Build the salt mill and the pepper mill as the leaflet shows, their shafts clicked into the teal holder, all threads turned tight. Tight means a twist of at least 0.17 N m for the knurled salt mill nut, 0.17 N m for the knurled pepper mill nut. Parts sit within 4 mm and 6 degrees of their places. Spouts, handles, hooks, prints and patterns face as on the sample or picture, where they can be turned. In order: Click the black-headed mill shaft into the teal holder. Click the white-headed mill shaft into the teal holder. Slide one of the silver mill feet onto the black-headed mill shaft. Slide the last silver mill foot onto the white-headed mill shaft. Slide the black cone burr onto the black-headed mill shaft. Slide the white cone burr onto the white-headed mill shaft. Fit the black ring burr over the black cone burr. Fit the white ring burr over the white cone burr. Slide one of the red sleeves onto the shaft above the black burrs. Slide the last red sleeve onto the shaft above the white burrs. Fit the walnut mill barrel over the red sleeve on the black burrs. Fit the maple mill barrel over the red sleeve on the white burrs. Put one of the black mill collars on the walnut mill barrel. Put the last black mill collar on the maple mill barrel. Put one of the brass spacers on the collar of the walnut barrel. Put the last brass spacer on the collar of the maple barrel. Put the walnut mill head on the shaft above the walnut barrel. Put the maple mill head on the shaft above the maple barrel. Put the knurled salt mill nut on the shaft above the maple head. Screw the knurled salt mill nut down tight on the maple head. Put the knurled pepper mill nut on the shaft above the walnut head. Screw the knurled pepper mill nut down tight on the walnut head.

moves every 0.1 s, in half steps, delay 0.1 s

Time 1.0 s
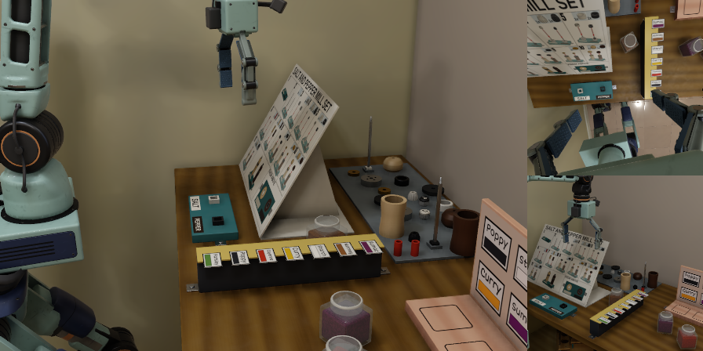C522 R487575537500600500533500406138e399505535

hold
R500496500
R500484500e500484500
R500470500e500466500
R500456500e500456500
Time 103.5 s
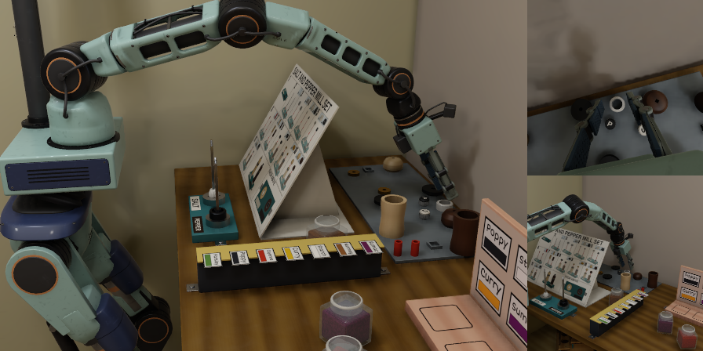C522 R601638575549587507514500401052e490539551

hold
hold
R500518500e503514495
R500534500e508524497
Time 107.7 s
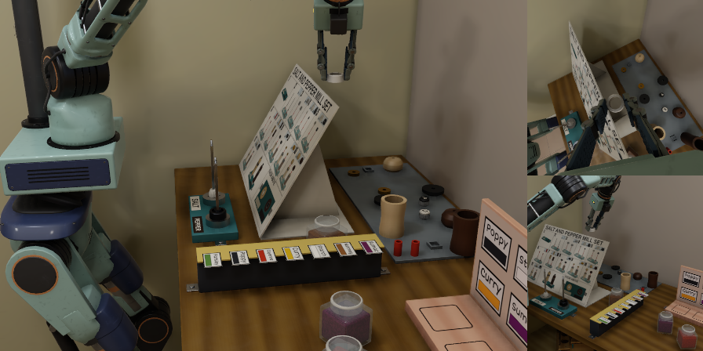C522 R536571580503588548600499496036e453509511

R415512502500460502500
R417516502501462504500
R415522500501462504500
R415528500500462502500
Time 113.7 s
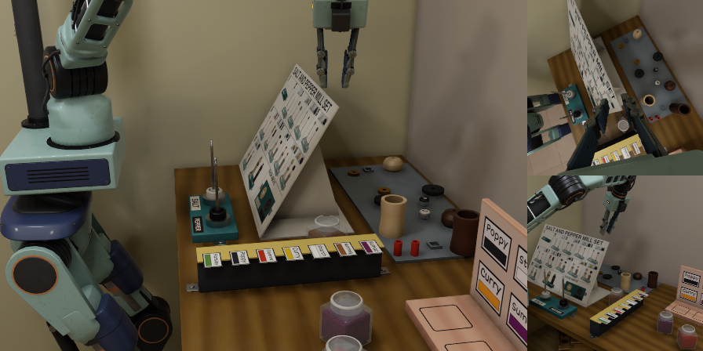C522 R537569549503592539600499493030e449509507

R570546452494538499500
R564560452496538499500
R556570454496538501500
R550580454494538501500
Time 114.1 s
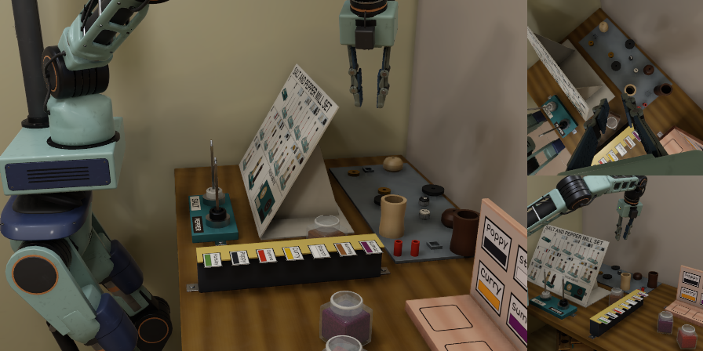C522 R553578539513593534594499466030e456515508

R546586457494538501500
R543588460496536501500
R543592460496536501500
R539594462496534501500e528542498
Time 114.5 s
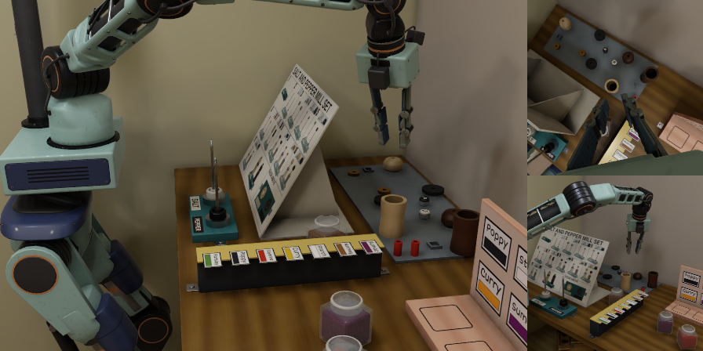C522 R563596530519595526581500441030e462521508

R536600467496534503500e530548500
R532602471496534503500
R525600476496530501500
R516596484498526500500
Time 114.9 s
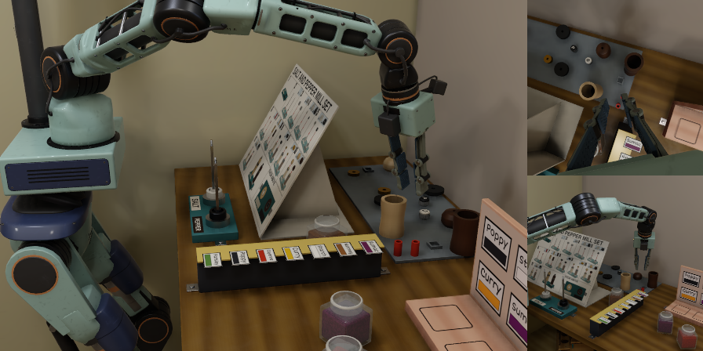C522 R571619522523596518562500421030e470533509

R509584491498520500500
R504564497498512500500
R500536500
hold
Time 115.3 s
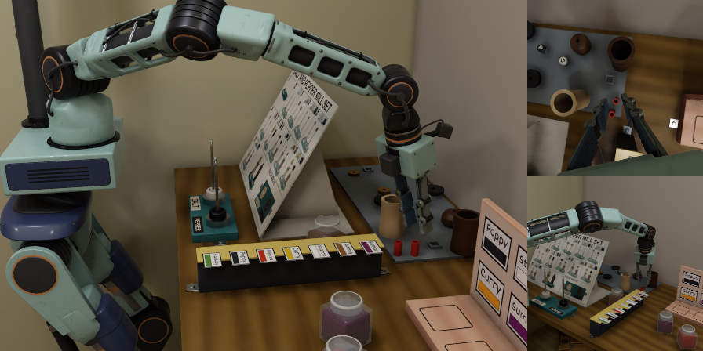C522 R573635520524596514552500414030e473538510

hold
hold
hold
R500520502
R503538504
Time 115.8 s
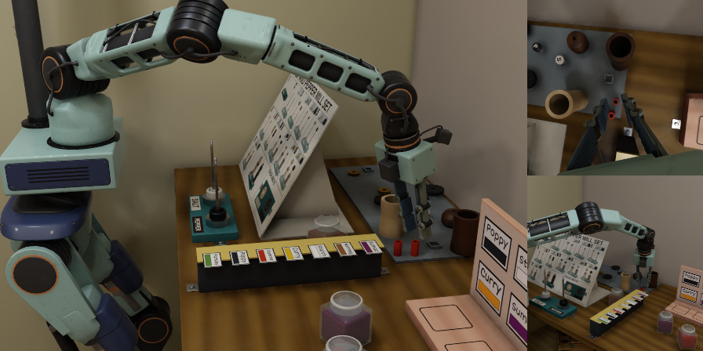C522 R573636520524596514551499414030e473538510

R503542504
R500532500
R500518498
hold
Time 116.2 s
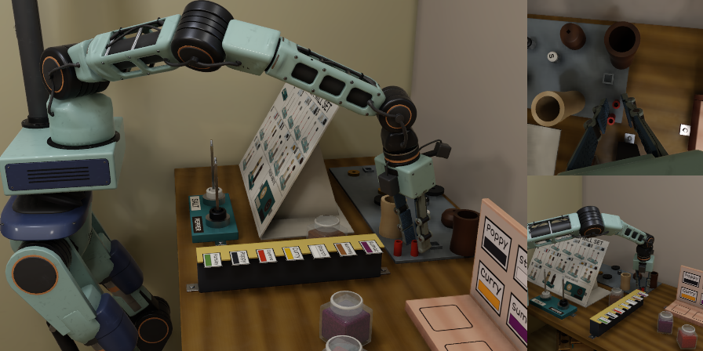C522 R573644521524596514552499414030e475542510

hold
R500500500500500500481
hold
hold
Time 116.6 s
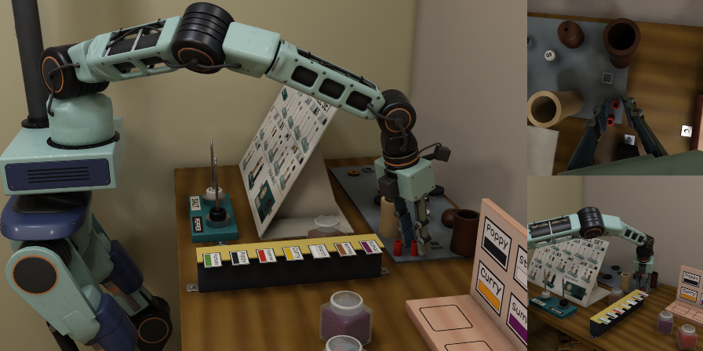C522 R573644520524596514552499414027e475543510

hold
hold
hold
R500500500500500500495
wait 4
R500474500e493490495
R498444500
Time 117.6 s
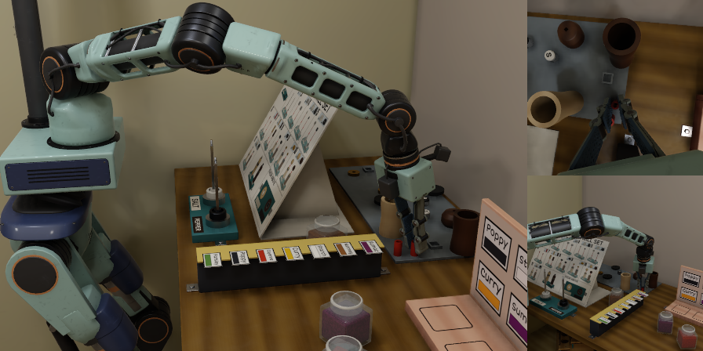C522 R573645520524596514552499414015e475543510

R496414501500494500500
R496400503500486502500
R493388505500482502500
R485390508500480500500
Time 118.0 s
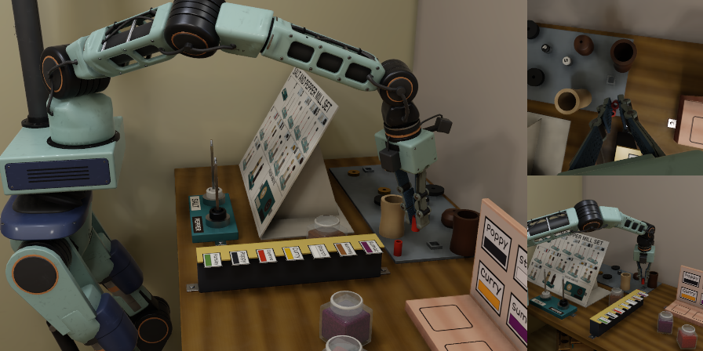C522 R573628521524596514556499417015e472535510

R477390511502476500500e475460497
R470394514502474502500e475464497
R462398518500474502500e469456498
R451404523500474502500
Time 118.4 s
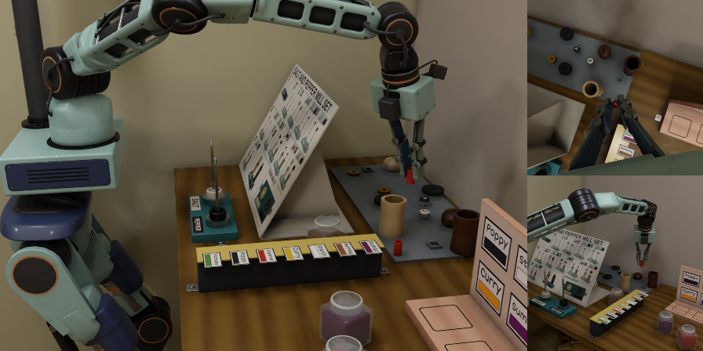C522 R568604523521596519569499427015e466525510

R439414527500472502500
R428424533500470502500
R414438535500470502500
R402454536500470502500
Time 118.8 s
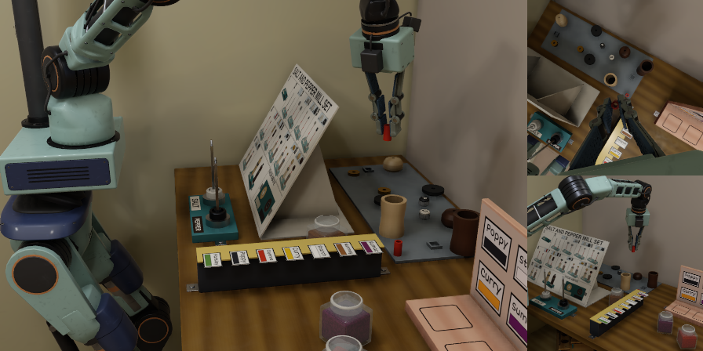C522 R556585528517596522582499443015e456513509

R396472535502470502500e421456485
R392488536502470502500e423466485
R392500534501470504500e423470487
R392508534501470504500
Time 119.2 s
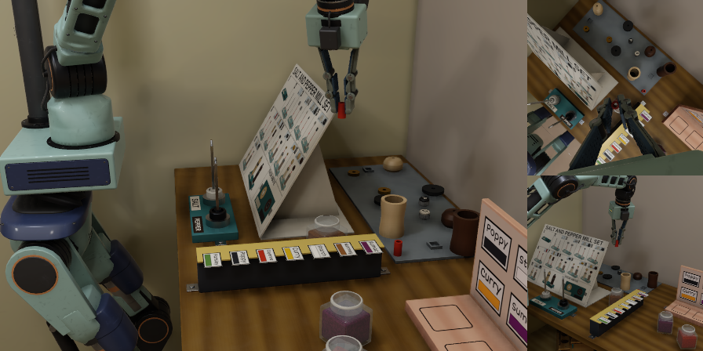C522 R534577536512596525593498462015e439502507

R393516531501470504500
R389524530502470502500
R391528530502472502500
R393530528500474502500e432496488
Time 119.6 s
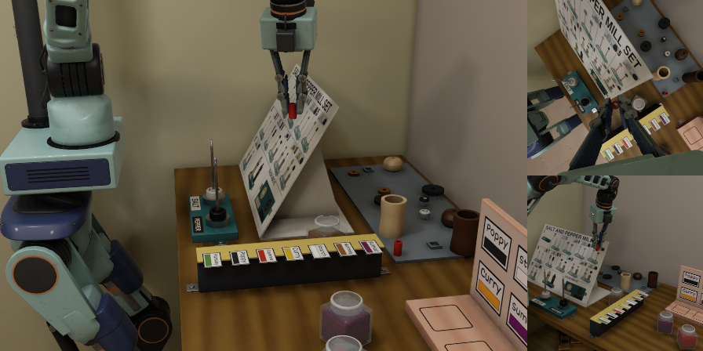C522 R511580543506596526599499484015e422496506

R395532527501476504500e435502485
R393536528503476504500
R397542527502476502500
R409548525500478502500
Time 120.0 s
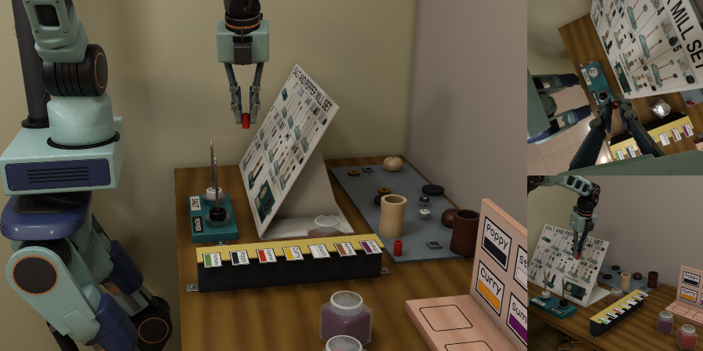C522 R488586549500596527600499502015e407496504

R440554517500484502500
R473554508500490502500
R492534501
hold
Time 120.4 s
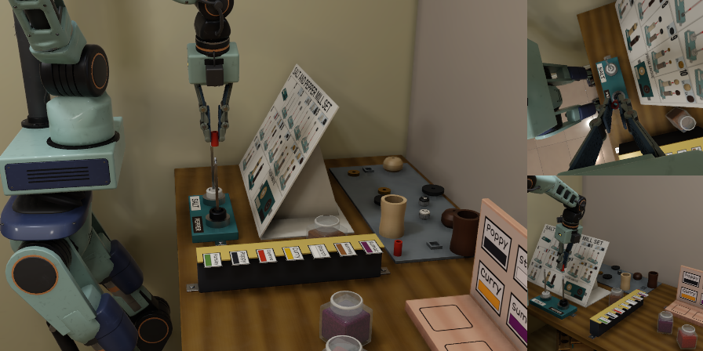C522 R474598553496596527599500514015e402498501

R500500500
hold
hold
R502506498504500497500
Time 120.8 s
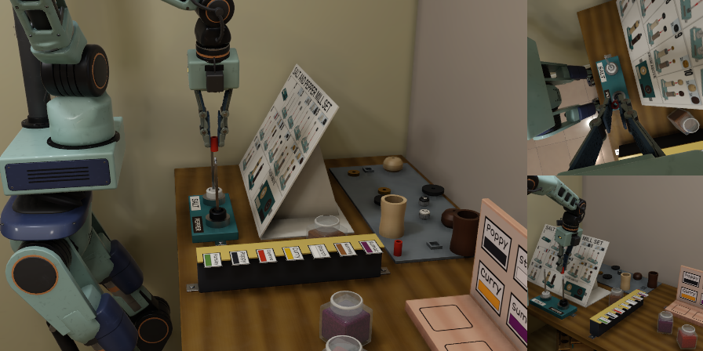C522 R474599553496596527599500515015e403498501

R501514494
R501526494502500498500
R502540498
R502554500
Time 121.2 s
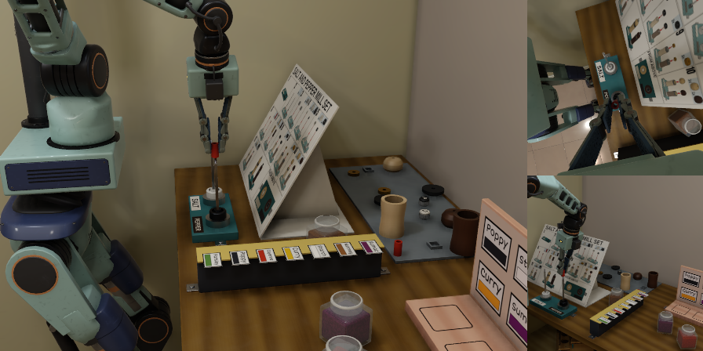C522 R474603552498596528599498515015e403500499

R500564500
R502584500
R502596500
R502584498500500498500
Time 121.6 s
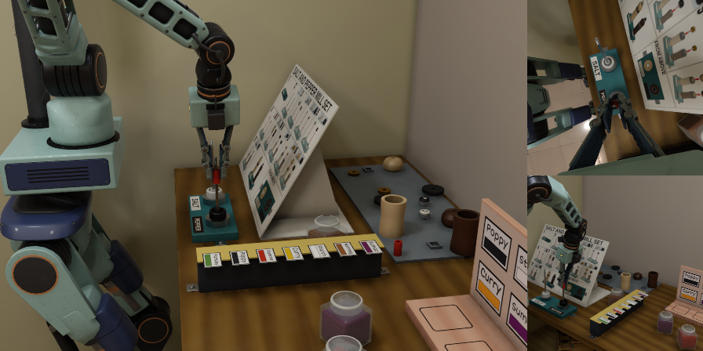C522 R474620552497596529599499515015e411502497

R502560498
R502540498
R502524498
hold
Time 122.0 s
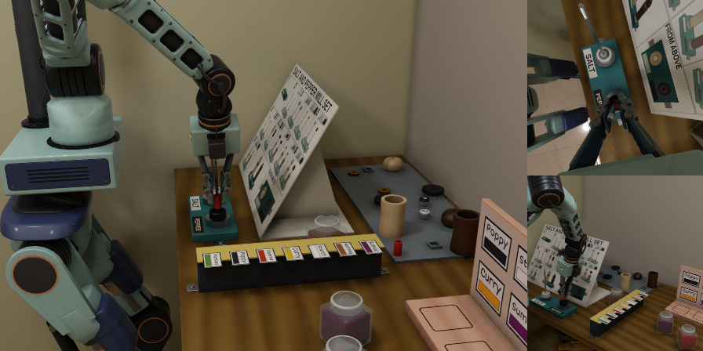C522 R474632552497596529599498515015e421507495

hold
R502502498500500500513
hold
hold
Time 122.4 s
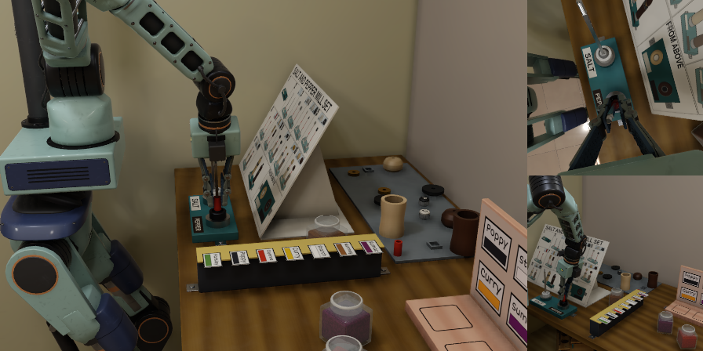C522 R475633552498596529599498515018e422507495

hold
R498494502
R500474502
R500448500
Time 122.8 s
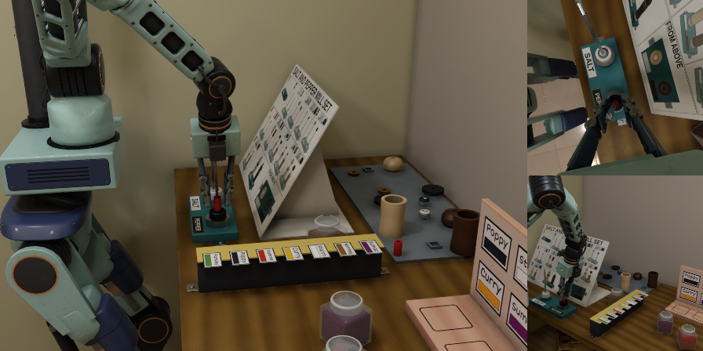C522 R475630552498596529599498515028e420506495

R498422500
R498402500500502500503e432472518
R500392502500504500503e430474518
R504392499500506502503
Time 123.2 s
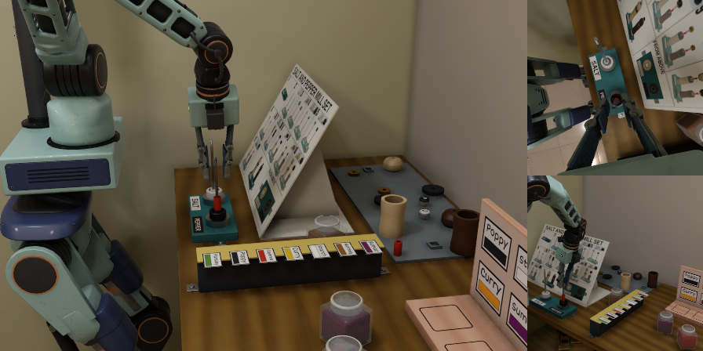C522 R475613552499596528599497514030e411501498

R525402492500510502500
R552416484500516502500
R579440474500520502500
R597464470500522500500
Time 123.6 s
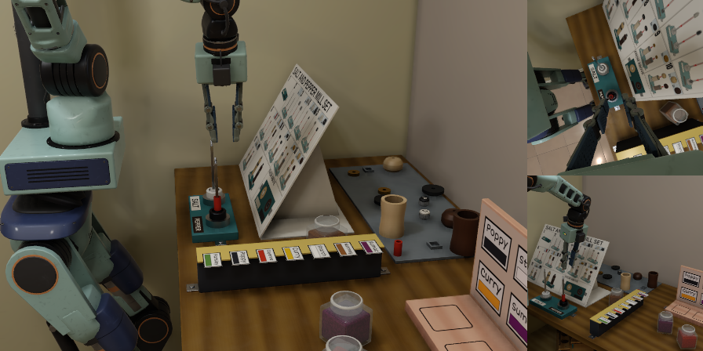C522 R484593549501596527600498503031e405496503

R608484464498524500500
R608496464498524500500
R608504462498524498500
R606508463498526498500
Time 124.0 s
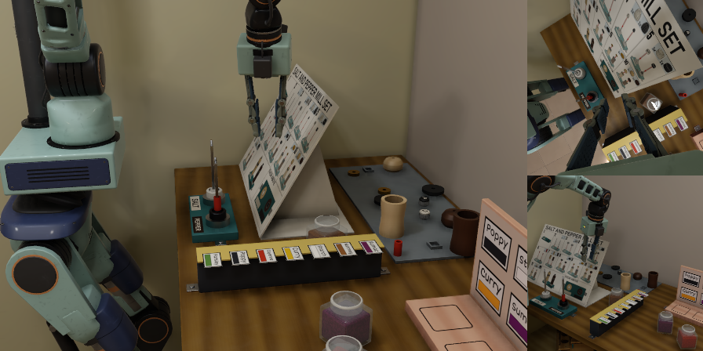C522 R507591541504596526599499486031e422498504

R608512462496528499500
R608514464496528499500e577534501
R608516464496528499500
R604520463498526498500
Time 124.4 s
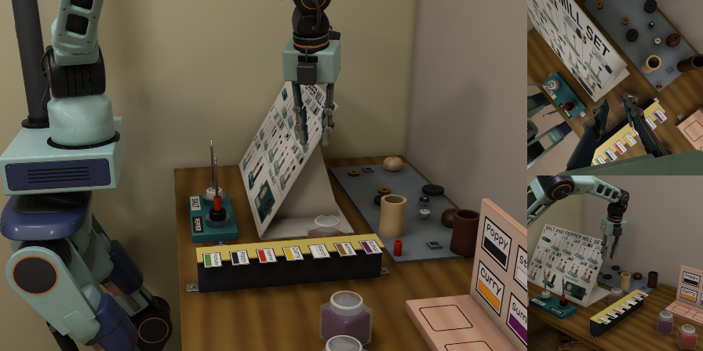C522 R527594534508597523595500469031e435503504

R604528463498526498500
R600538465498526498500
R594552468496526499500
R587566469496526499500
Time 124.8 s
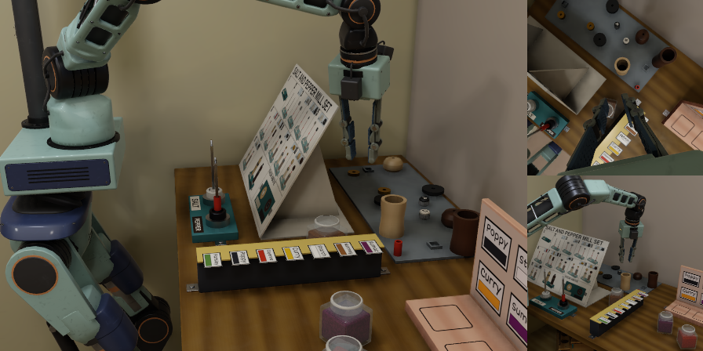C522 R549601526511597520587500451031e453514506

R571580474498524498500
R555592478498524498500e549566501
R540602486498522498500
R525606492498518498500
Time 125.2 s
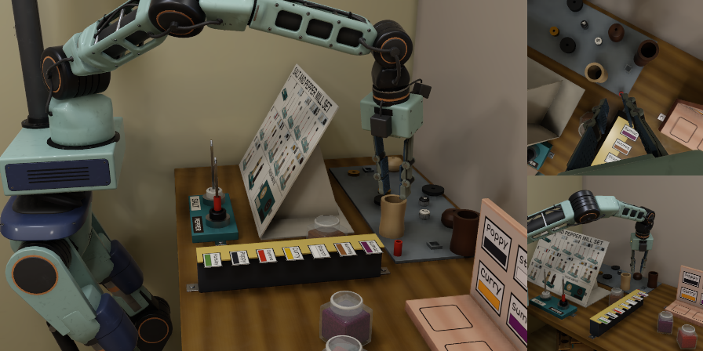C522 R563618522513598517578500437031e466527508

R511590494498514498500
R503568495
R502536500500504500500
R500512502
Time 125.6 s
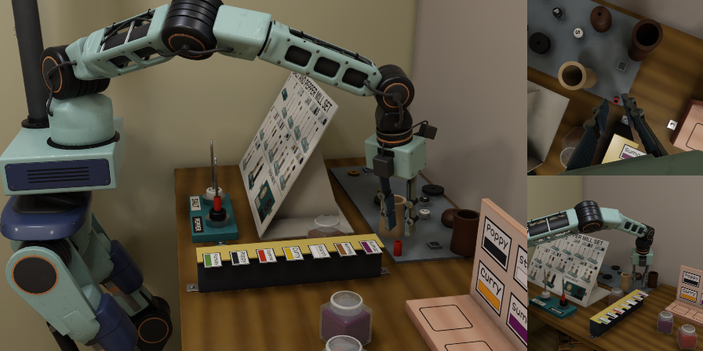C522 R565636521514598515572500431031e472538508

R500500500
hold
hold
hold
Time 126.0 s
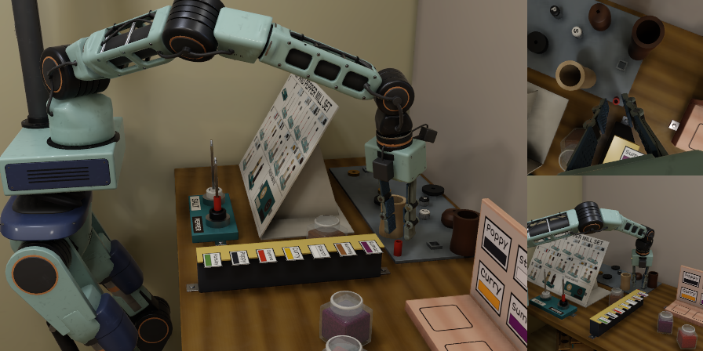C522 R565636521515598515572500430031e472538508

R502520502
R502538502
R502544502
R500534500
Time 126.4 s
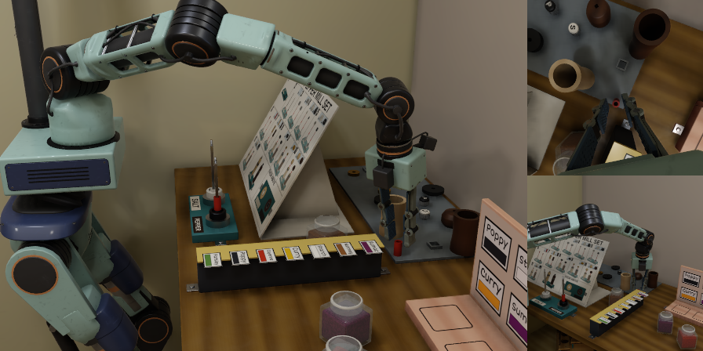C522 R565641521514598515572500430031e473540509

R500518498
hold
R500500500
R500500500500500500480
hold
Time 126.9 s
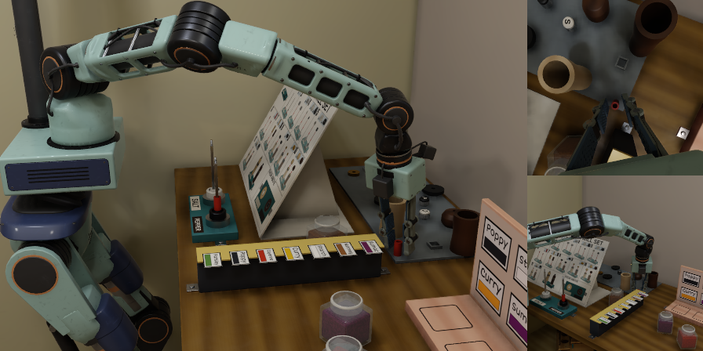C522 R565645521515598515572500430031e473542508

hold
hold
hold
hold
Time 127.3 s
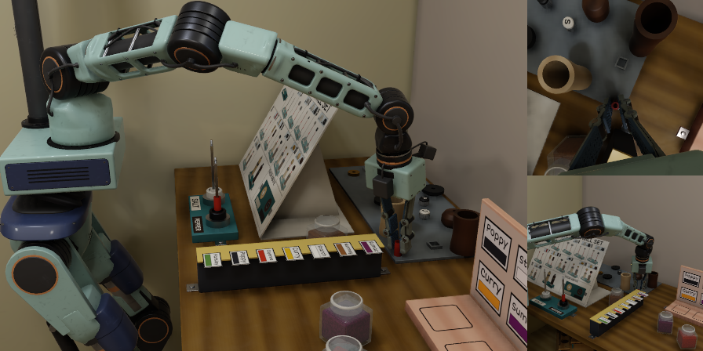C522 R565645521515598515572500430015e474542508

R500500502500500500495
hold
R500500500
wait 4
R500476500
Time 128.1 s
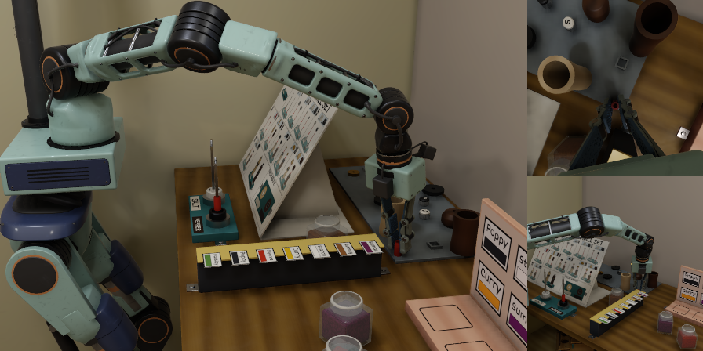C522 R565645521515598515572500430015e474542509

R498446502500498500500
R495418509500494500500
R492406515500488500500e482454503
R488400528500482500500e480454503
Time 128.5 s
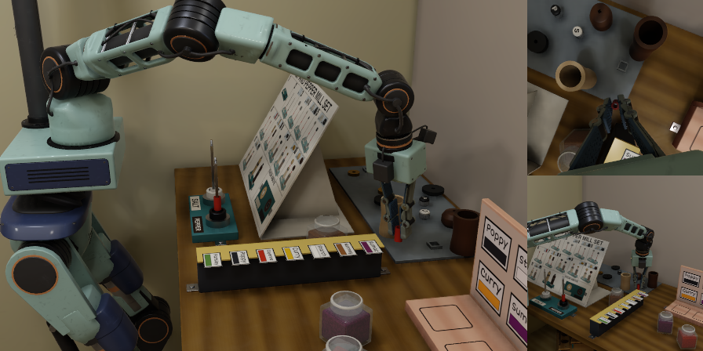C522 R565634521515598515573499432015e472536509

R483400539500478500500
R480400545500476502500
R480402545500474502500
R481404547500472502500
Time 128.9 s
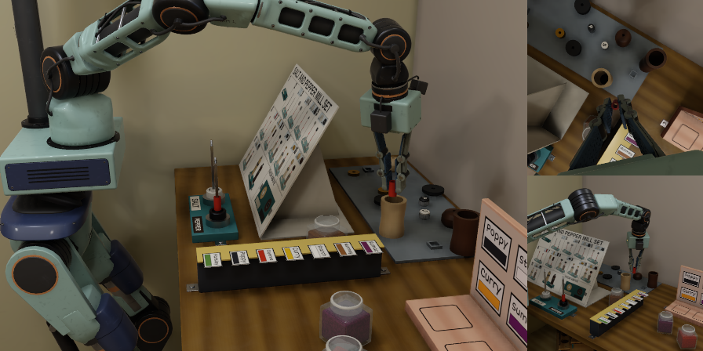C522 R562613529513598517583499444015e467525511

R479406550500472502500
R477406548500472500500e488466518
R475406550500470500500e488470518
R469410549500470502500
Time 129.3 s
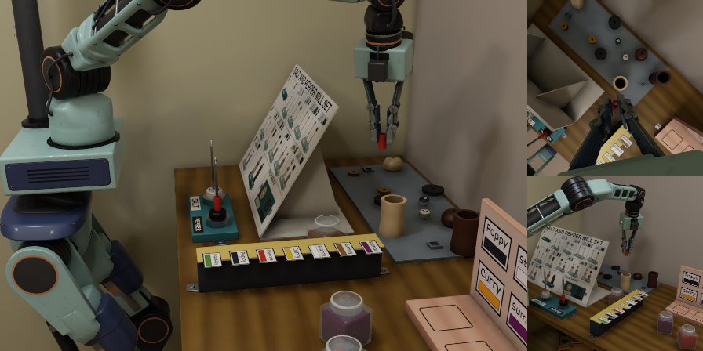C522 R557589540508598519593499464015e463514516

R461412552500470502500
R449422552500470502500
R435436552500470502500
R420460546500468502500
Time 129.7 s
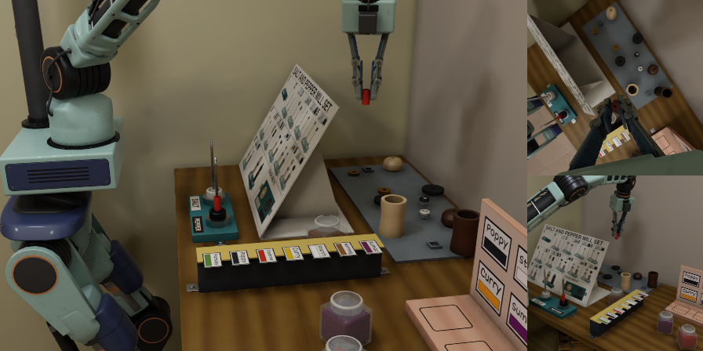C522 R549573550504598520599499484015e460508520

R405484542500468502500e439462483
R400506539502470502500
R398520537502470502500
R398528537500468502500
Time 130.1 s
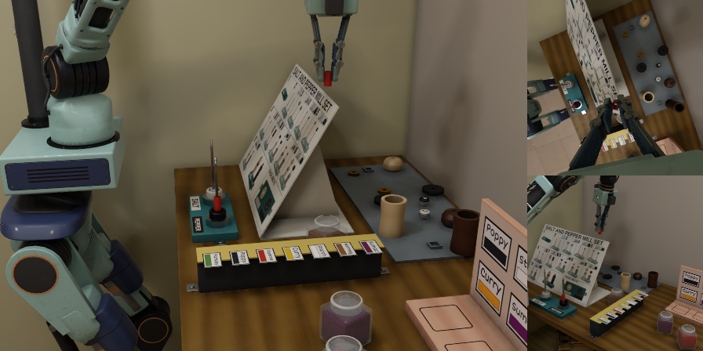C522 R527568561499598520600499510015e443497517

R400532537500470502500
R402534536501472504500e452488487
R402536536501470504500e455492484
R402536536500470502500e460494486
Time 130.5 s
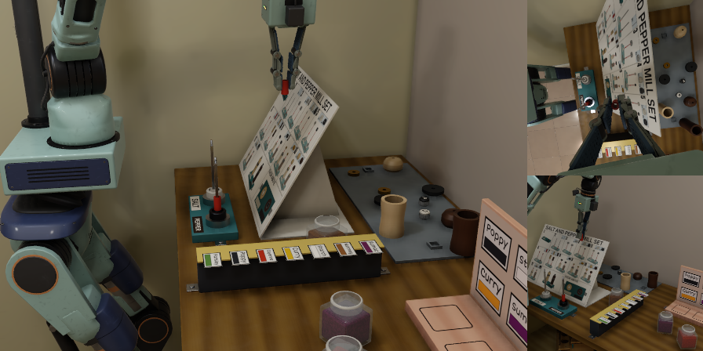C522 R508574568495598519596499529015e434494515

R404538536500472502500
R406540534500476502500
R408546533500476502500
R412552533502476502500
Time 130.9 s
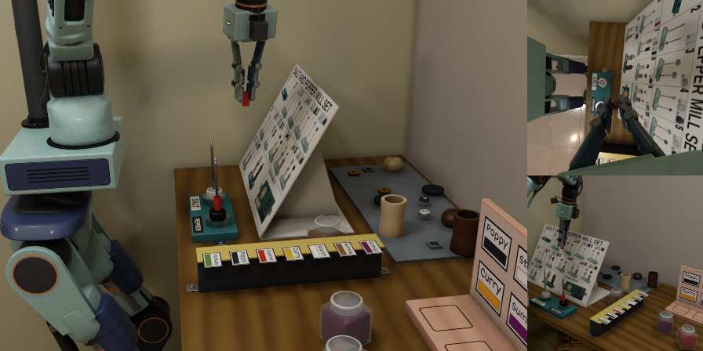C522 R487582576491598517588500548015e425492513

R423556529502480502500
R450558519500486502500
R479552509500490502500
R496532503
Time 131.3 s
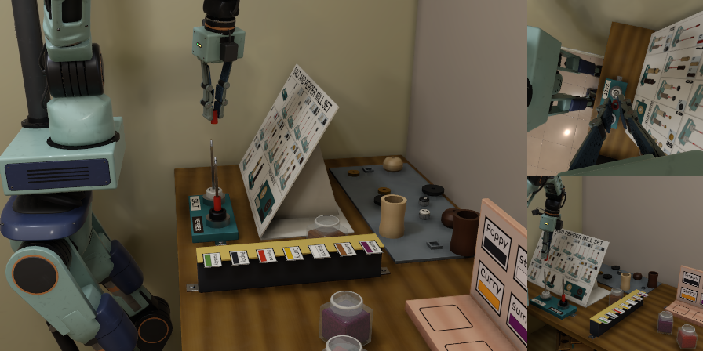C522 R471595582488598515579500561015e425493512

hold
hold
R500500500
R500502498
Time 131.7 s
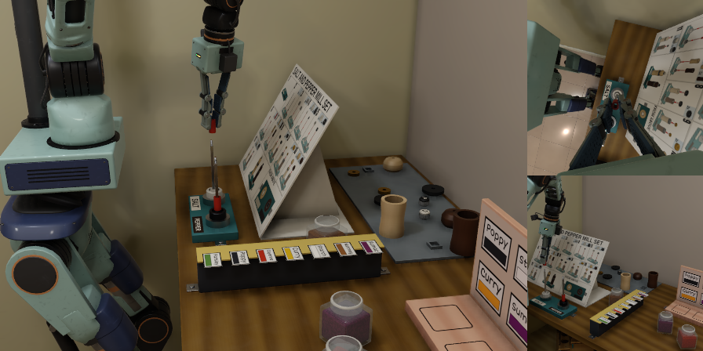C522 R470598582487598516578500562015e426494512

R497508496502500498500
R495518495504500497500
R495530497
R500540498
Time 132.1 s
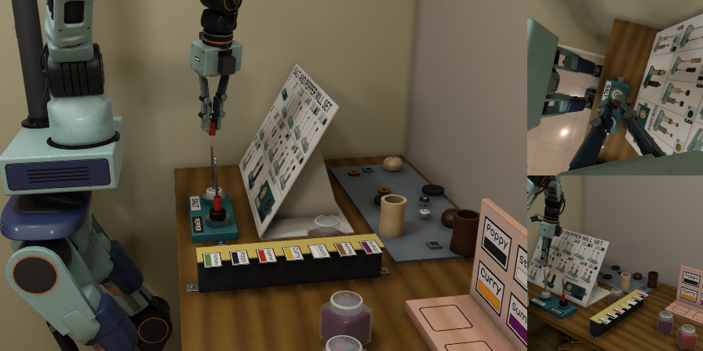C522 R470600582488598517578499562015e425494510

R502552500
R500564500
R502582498
R502596498
